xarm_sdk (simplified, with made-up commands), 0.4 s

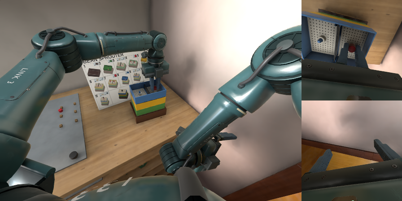R 352 -170 93, 48 -82 -33, 38 -15 91, 110. L 565 124 156, -1 0 -100, 60 -80 -1, 18. Base. Camera 110 22 488, 72 19 -67, 26 -97 0
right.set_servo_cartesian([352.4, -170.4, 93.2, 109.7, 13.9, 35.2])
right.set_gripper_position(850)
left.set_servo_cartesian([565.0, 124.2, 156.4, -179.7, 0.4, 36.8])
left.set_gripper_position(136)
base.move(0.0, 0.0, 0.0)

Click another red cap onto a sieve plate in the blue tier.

right.set_servo_cartesian([352.3, -170.4, 92.9, 109.7, 13.9, 35.2])
left.set_servo_cartesian([565.2, 124.4, 154.1, -179.6, 0.4, 36.8])
left.set_gripper_position(3)
base.move(0.1, 0.2, 0.0)
